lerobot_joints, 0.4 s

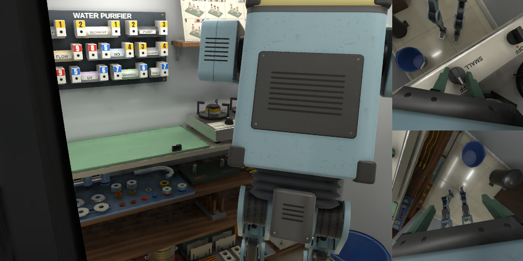R joints 111 30 -72 133 -79 103 -76, 310 -97 1053, 0 0 -100, 0 -100 0, 110. L joints 99 21 -88 67 -82 100 46, 508 145 875, -42 0 -91, 1 100 0, 39. Torso joints 446. Base. Camera -962 34 1287, 91 27 -33, 28 -96 1
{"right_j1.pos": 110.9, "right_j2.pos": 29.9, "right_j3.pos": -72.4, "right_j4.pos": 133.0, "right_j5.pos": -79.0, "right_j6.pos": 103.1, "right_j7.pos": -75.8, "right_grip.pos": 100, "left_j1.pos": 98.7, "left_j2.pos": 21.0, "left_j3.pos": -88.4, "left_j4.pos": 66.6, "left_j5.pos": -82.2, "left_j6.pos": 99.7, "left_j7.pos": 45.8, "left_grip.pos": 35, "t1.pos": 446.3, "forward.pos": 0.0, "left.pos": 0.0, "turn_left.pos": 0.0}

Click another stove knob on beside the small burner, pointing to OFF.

{"right_j1.pos": 110.9, "right_j2.pos": 29.9, "right_j3.pos": -72.4, "right_j4.pos": 132.7, "right_j5.pos": -79.1, "right_j6.pos": 103.2, "right_j7.pos": -76.0, "right_grip.pos": 100, "left_j1.pos": 97.6, "left_j2.pos": 20.3, "left_j3.pos": -88.8, "left_j4.pos": 64.9, "left_j5.pos": -82.9, "left_j6.pos": 98.7, "left_j7.pos": 44.6, "left_grip.pos": 27, "t1.pos": 446.2, "forward.pos": 0.1, "left.pos": -0.1, "turn_left.pos": 0.0}
